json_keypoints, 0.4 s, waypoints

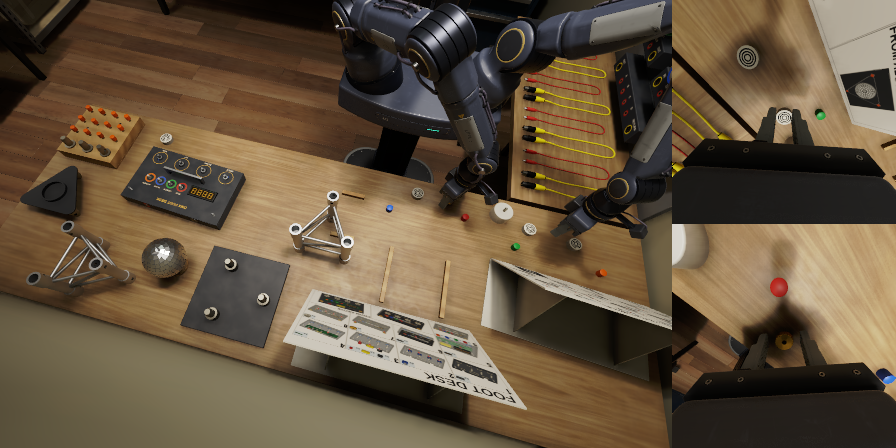R 310 170 14, 0 0 -100, 78 -63 0, 45. L 364 449 89, 0 -1 -100, 78 -63 0, 22. Base. Camera 841 -73 858, -39 -7 -92, -25 97 3
{"right": {"points": [309.7, 170.6, 134.0, 284.5, 190.6, 13.9, 335.2, 149.6, 14.1]}, "left": {"points": [364.3, 449.5, 209.0, 380.3, 435.7, 89.0, 347.8, 461.7, 88.9]}, "base": [0.0, 0.0, 0.000]}

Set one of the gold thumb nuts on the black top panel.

{"right": {"points": [309.8, 170.5, 134.1, 300.2, 177.9, 14.1, 319.8, 162.1, 14.2]}, "left": {"points": [364.4, 449.3, 208.6, 389.3, 428.3, 88.7, 338.8, 468.7, 88.6]}, "base": [-0.1, 0.2, 0.000]}
